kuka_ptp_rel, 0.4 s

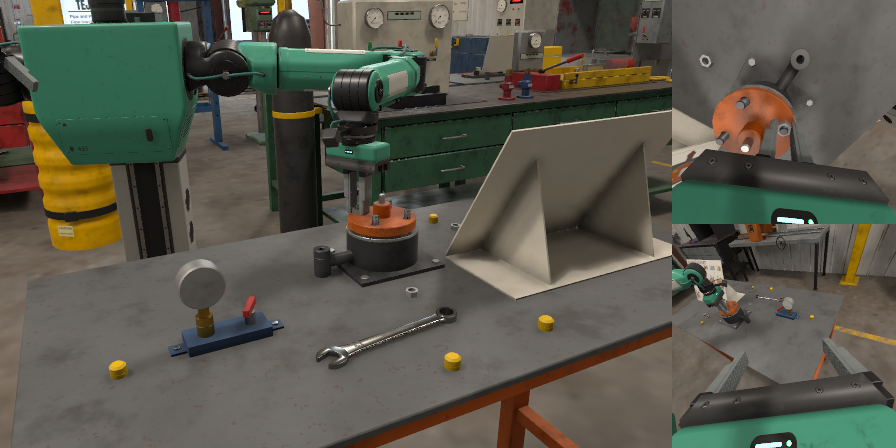R joints 69 48 -39 141 -103 73 34, 446 -82 336, 47 70 -53, 82 -58 -4, 110. L joints -9 87 9 118 -94 90 -18, 433 498 103, 2 0 -100, -71 -70 -1, 18. Torso joints 651. Base. Camera 1394 375 426, -94 8 -35, 9 100 -2

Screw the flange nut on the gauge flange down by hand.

R: PTP_REL {A1 0.00, A2 -0.04, A3 -0.04, A4 -0.06, A5 -0.03, A6 0.00, A7 -0.03}
L: PTP_REL {A1 0.93, A2 -0.01, A3 -0.97, A4 -0.22, A5 0.03, A6 -0.15, A7 -50.28}
L: GRIP(13.1)
